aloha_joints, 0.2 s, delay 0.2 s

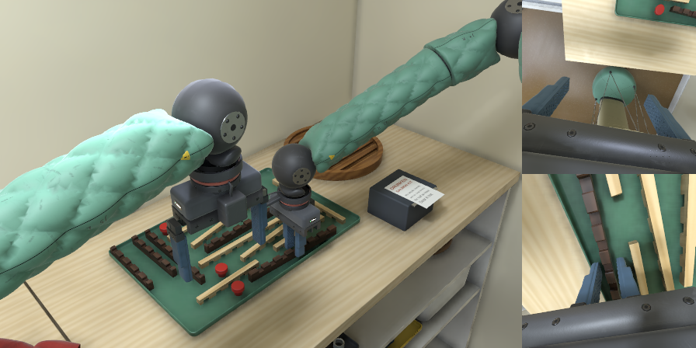R joints 114 33 -126 113 -79 62 -20, 695 -97 29, 0 0 -100, 100 3 0, 23. L joints 112 55 -86 134 -65 97 -99, 507 182 297, 0 0 -100, 0 -100 0, 110. Torso joints 610. Camera 32 442 769, 69 -48 -54, -59 -81 -4
[1.963, 0.957, -1.495, 2.335, -1.137, 1.695, -1.727, 1.00, 1.985, 0.570, -2.198, 1.977, -1.385, 1.085, -0.353, 0.21, 0.610]

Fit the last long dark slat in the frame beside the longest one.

[1.963, 0.957, -1.495, 2.334, -1.137, 1.695, -1.727, 1.00, 1.982, 0.568, -2.198, 1.975, -1.386, 1.084, -0.352, 0.00, 0.610]
